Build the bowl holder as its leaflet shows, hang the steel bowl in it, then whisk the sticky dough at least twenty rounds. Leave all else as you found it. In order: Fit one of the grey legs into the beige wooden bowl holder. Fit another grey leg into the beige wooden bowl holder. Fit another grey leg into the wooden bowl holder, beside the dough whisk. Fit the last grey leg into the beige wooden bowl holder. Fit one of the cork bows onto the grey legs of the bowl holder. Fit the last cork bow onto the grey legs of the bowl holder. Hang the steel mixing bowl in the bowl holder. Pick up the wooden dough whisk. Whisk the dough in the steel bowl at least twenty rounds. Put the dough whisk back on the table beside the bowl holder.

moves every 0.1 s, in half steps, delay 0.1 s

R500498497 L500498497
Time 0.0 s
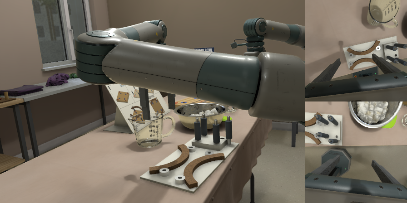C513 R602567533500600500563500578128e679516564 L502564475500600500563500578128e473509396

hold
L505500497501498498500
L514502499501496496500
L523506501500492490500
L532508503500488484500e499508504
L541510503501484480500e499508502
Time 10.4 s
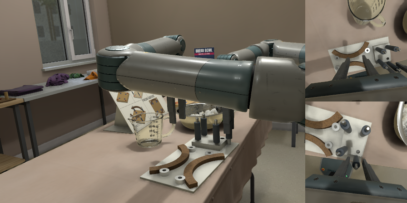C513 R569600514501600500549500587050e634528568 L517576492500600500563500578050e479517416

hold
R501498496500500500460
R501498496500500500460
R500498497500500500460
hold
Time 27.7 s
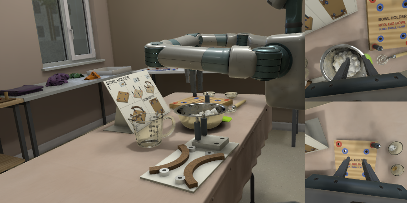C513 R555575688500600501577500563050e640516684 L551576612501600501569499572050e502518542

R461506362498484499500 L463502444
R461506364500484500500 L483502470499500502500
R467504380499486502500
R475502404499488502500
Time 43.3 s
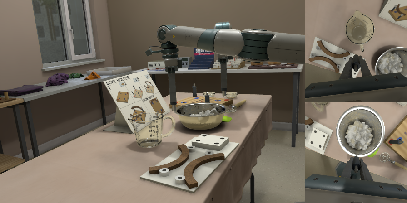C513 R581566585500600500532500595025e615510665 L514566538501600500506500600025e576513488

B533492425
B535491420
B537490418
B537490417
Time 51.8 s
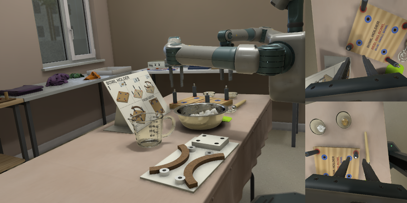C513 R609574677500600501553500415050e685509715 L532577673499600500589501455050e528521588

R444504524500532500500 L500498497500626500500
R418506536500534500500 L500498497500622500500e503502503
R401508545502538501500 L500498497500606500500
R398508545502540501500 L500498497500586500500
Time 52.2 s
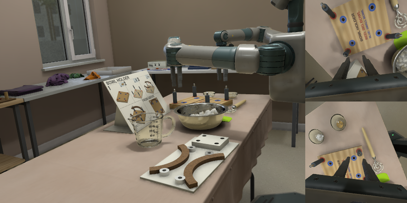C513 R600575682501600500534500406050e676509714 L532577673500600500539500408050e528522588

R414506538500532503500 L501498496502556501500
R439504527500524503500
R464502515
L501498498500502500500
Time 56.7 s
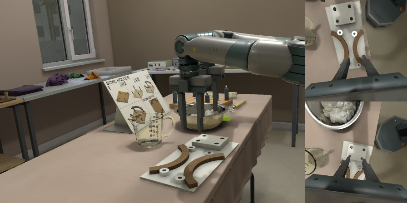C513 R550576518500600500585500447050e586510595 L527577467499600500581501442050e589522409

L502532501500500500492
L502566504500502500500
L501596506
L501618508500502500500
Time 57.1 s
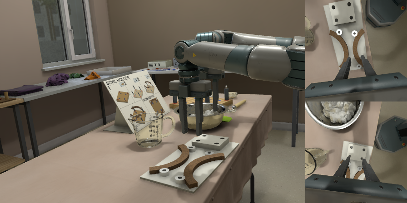C513 R550576518500600500585500447050e586510595 L527585468500600500581500441042e589527410

L501624508500502500500
L501614508e497564516
L502596504e500552510
L502574501e501538508
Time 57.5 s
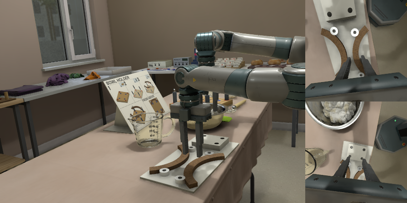C513 R550576518500600500585500447050e586510595 L526604469500600500581500441042e589537411

L503556500
L501532498
hold
hold
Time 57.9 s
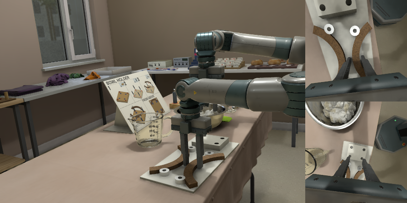C513 R550576518500600500585500447050e586510595 L526612469500600500581500441042e589541411

L501498498500500500460
L501498498500500500460
L503496500500500500464
hold
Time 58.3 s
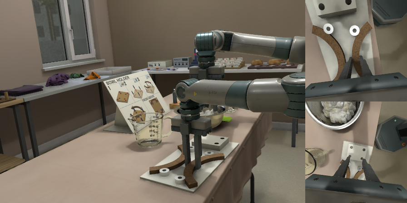C513 R550576518500600500585500447050e586510595 L526612469500600500581500441028e589541411

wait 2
L501482498
L501462498
L501426498
L503396500
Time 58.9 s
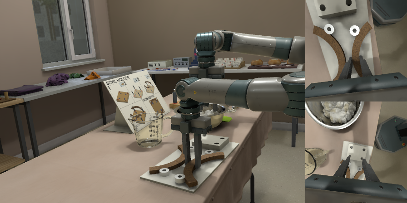C513 R550576518500600500585500447050e586510595 L526609469500600500581500441028e589539411

L503372500
R501498498 L504362495
R493498489 L502364481498492499500e502424504
R482498475 L503378461498482499500e506430489
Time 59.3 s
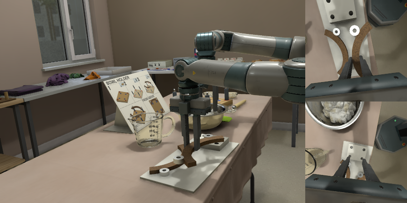C513 R550576518500600500585500447050e585510595 L526589469500600500581500441028e589528411

R463498451 L504412436500470500500e511450465
R444498430 L502450416500460500500e514476449
R428498412 L504480404500454500500e518494437
R418500404 L500492399500452500500e518502437
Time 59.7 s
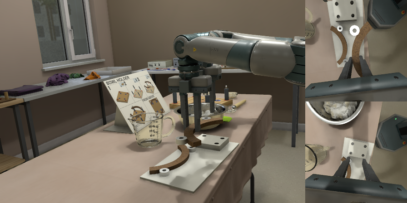C513 R543576510500600500585500447050e581510584 L526576459500600500589500455028e591521403

R417500400 L503496399500452500500e522502435
R414498400499502502500 L503496402500452500500
R415500399 L503498402500450500500
R418506404 L502496403500450500500
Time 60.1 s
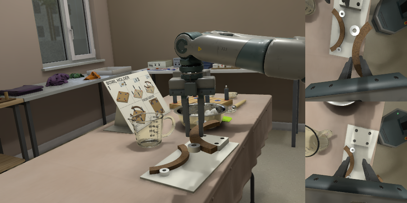C513 R529576494501600500585499447050e576512562 L526576443500600500598500481028e595521392

R434536422 L502496403500450500500
R454564446 L502498403498452499500
R476572472 L503498402498452499500
R489560491 L504498404498452499500e527500455
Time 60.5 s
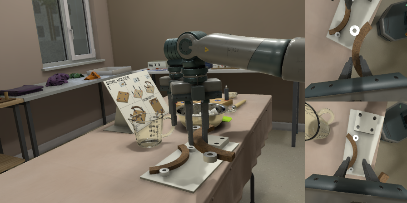C513 R519582482501600500584499447050e575518546 L526576427500600500600500509028e599522383

R497534500 L504496404500452500500
R502516501 L503496409499454502500
L503496424500462500500
L503498446500474500500
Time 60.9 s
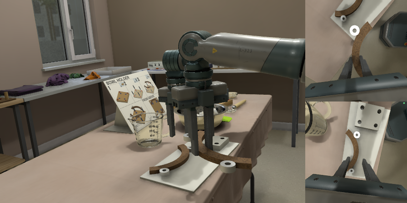C513 R518589481500600500584500446050e575520546 L526576412500600500594500535028e603522375

L501498470500484500500
hold
L503496497
hold
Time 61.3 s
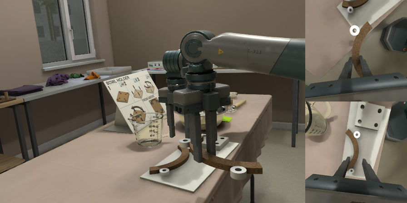C513 R518589481500600500584500447050e575520546 L526576406500600500590500544028e604522374

hold
hold
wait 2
R502498504 L501496506
hold
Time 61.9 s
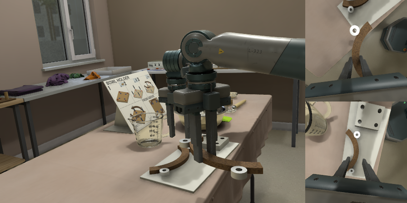C513 R518589481500600500584500446050e575520546 L526576406500600500590500544028e604522373

hold
hold
R503498503
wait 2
R503512503
R503530503500502500500
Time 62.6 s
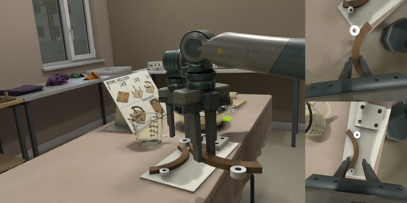C513 R518589481500600500584500447050e574520546 L526575406500600500590500544028e604522374

R503562505
R503586505
R503596505
R503588503500500500500
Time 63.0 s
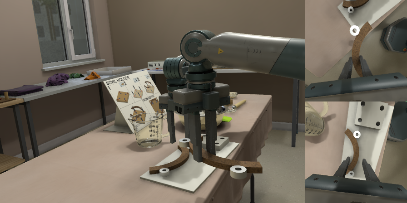C513 R518599482500600500584500446050e574527546 L526576406500600500590500544028e604522374

R503570503
R504552501
R503530503
hold
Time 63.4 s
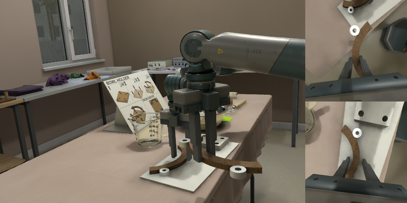C513 R518611482500600500584500446050e574533546 L526576406500600500590500544028e604522374

hold
R502498501500500500460
R502498501500500500460
R502498501500500500460
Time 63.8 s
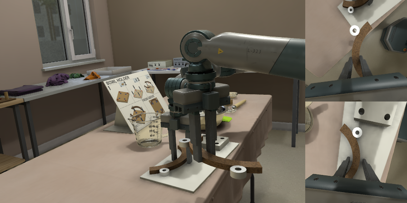C513 R518612482500600500584500446030e574533546 L526575406500600500590500544028e604522374

R503498503500500500490
R503498503500500500490
R503498503500500500490
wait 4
R502480501
R502460501
R502420501
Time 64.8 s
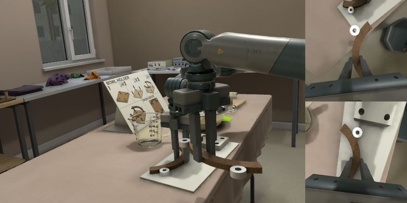C513 R518610482500600500584500446028e574532546 L526576406500600500590500544028e604522374

R504390501
R503364503
R509356502
R527362502500492500500
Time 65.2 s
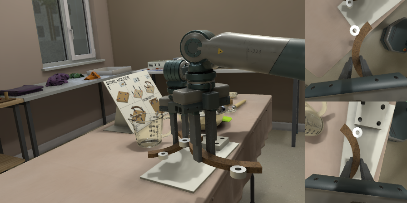C513 R518591482500600500584500446028e574522547 L526575406500600500590500544028e604522374

R557380500500484500500
R594418502500472500500
R624454501500464500500
R644484502501458498500e506480565
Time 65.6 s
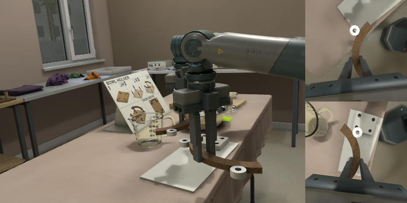C513 R530576481499600500590501457028e576512554 L526576406500600500590500544028e604522374

R651496500500456497500e505486553
R653500491500454497500
R648500477500452497500
R638498453500450497500
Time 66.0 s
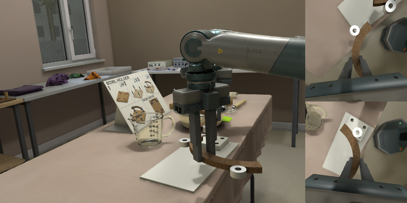C513 R553575480499600500598501480028e577509562 L526575406500600500590500544028e604522374

R625498427500450497500
R608500400500450497500
R591500383501452498500
R580500374500454500500
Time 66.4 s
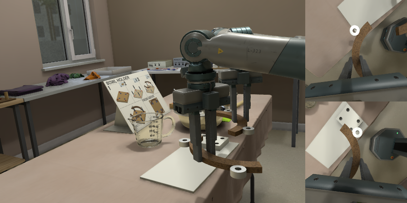C513 R571575466500600500600500508028e576509551 L526576406500600500590500544028e604522374

R574498372500456500500
R572498372497456500500
R568498377497458500500
R554498400497466500500
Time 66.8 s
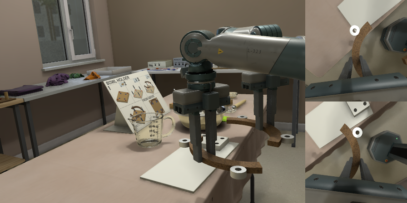C513 R583575445500600500595499533028e578509530 L526576406500600500590500544028e604522374

R541498428499474502500
R525498461
hold
R505496497
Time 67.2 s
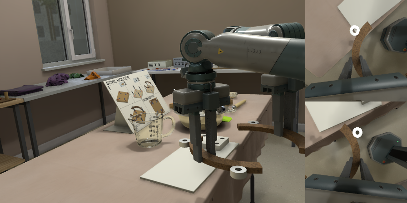C513 R588575436500600500590500543028e581509520 L526576406500600500590500544028e604522374

hold
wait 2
B501499498
B502498493
R500498503 B505495485
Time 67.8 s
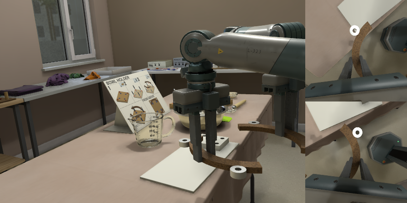C513 R588575436500600500590500543028e581509521 L526575407500600500590500543028e603522375

B508492475
B511489467
R499498504498500499500 B513486459
B515483451
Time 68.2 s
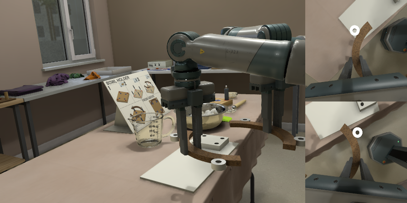C513 R580575448500600500593500536028e579510536 L516576424500600500593500536028e588522389

R503496503 B517481444
B518479438
B520477432
B521475427
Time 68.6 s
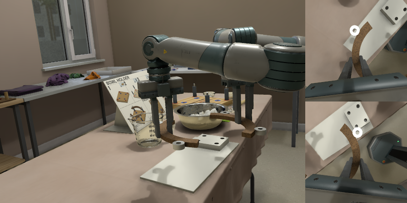C513 R566575477500600500598500520028e580510566 L499576464500600500598500520028e564522418

B523473422
B524472419
B525471416
L504496501 B525471414
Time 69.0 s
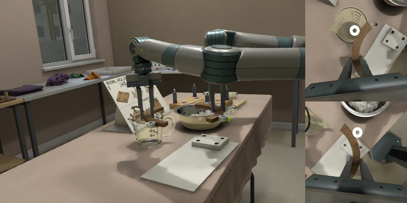C513 R556575519500600500600500497028e590510603 L487576521500600500600500498028e540522464

B525470413
B525470413
B525470414
B525471415
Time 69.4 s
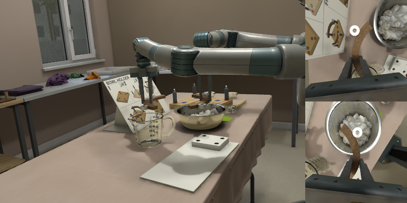C513 R556575567500600500596500473028e609510640 L490576586500600500596500473028e526522517

B524472418
B523473421
B522474426
B520476431
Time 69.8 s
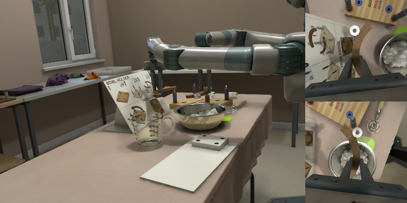C513 R566575611500600499587500451028e635510668 L507576644500600500587500451028e526522568

B519479436
B517481442
B515483450
B513486458
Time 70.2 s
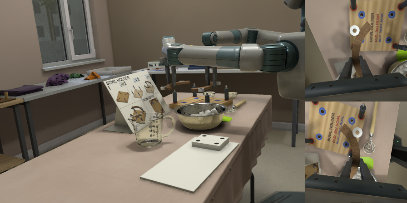C513 R581575642500600499577500436028e657510685 L529576685500600500577500437028e533522605

B511489465
B508491473
B506494482
B503497490
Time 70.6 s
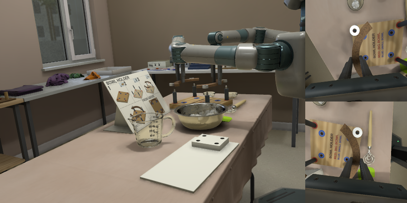C513 R591575657500600499571500429028e669510692 L543576705500600500571500430028e539522622

hold
hold
hold
hold
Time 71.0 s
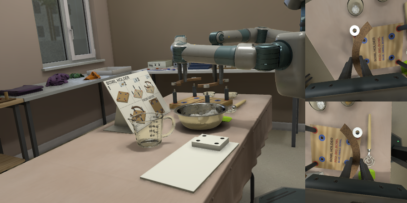C513 R592575658500600500570500429028e670510692 L545575707500600500570500429028e539522623

hold
R504508498 L504508495
R504518495 L503518490
R505530494 L502530488
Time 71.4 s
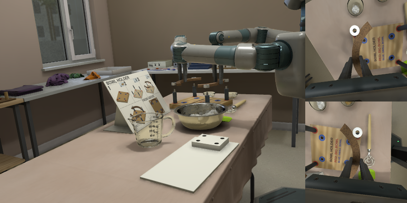C513 R592576658500600500570500429028e670510693 L545576707500600500570500429028e539523623

R505534497500498500500 L503534490
R505532497 L504534493
R506528499 L505530497
R503532500 L504532498
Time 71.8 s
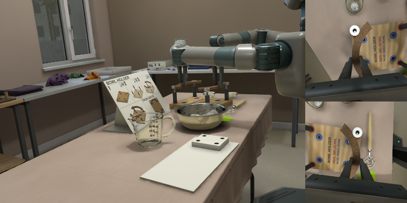C513 R593581658500600500571500429028e670514693 L545582706500600500570500429028e537526621

R503540500 L504540498
R501550498 L503550497
R503554500 L503552500
R503540500 L503542500
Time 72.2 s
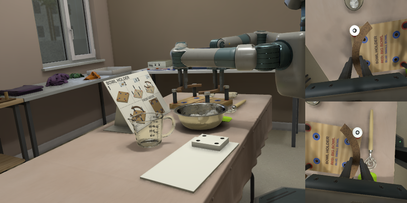C513 R593587658500600500571500429028e669516694 L545587705499600500570500429028e537529621

hold
hold
hold
R502520501 L502520501
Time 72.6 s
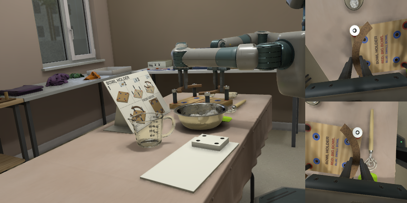C513 R593587657499600501571501429028e669517694 L545587705499600500570501429028e538530622

R502504501498500499522 L502502501498500499522
R502498501 L503498500
hold
R504498498500500500500
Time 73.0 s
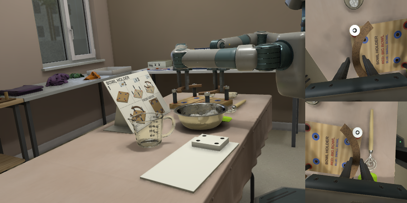C513 R592587658500600500570500429028e670516693 L545589706500600499570499429050e538530622

L504486495
hold
R504494498 L503494500
R503480500 L503480500e505486504
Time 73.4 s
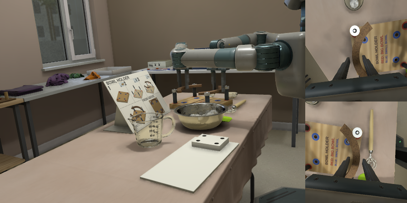C513 R593587658500600500570500429050e670516694 L545587706500600500570500429050e537529621

R504462501 L503462497500498500500
R513436506502492504500 L499434486500490497500
R525422510504480508500 L496418471498480493500
R540432517505468512500 L491430454496468489500
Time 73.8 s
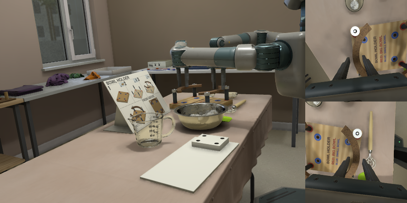C513 R593580658499600500572501430050e672512694 L545581705501600499572499431050e537525620

R548452524507460514492 L489452441493460486492
R555474527507456516500 L485474433490456484500
R554484529507452516500 L484484432491454482500
R555488527509452518500 L485488430491452482500e468504450
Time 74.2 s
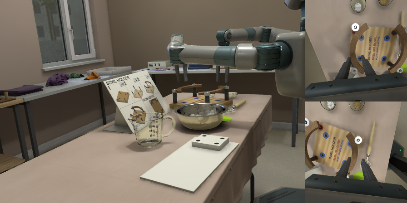C513 R601573662491600503585510448042e684509701 L542573696508600497585491448042e532523613

R556490526509452518500 L485488430491452482500
R555490525509454518500 L486488432491452482500
R555490525509456515500 L487486435491456482500
R545492521505462512500 L489488447493464486500
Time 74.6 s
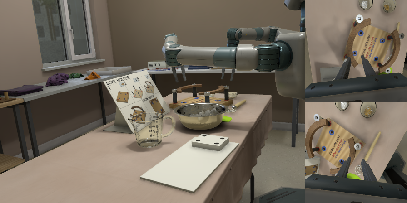C513 R609571667479598504594521473042e698511707 L539571685519598496594481473042e526524603

R534492515504472508500 L493492461493474489500
R521496509502484504500 L498496477497484495500
L499498489
hold
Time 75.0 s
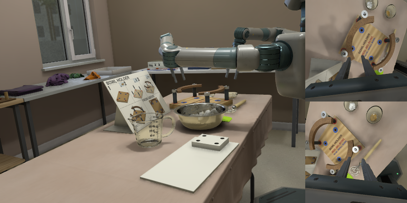C513 R614570669474597503596526488042e705513710 L538570679525597497596475488042e524525598

hold
hold
B499500501
B494502509
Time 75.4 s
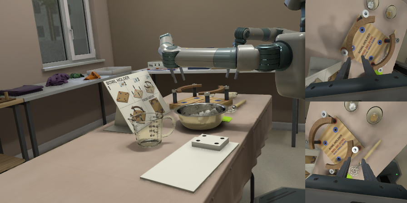C513 R614570669474597503596526489042e705513710 L538570678525597497596474489042e524525598

B484506524
R501496493 B472510542
B461513556
B454515566
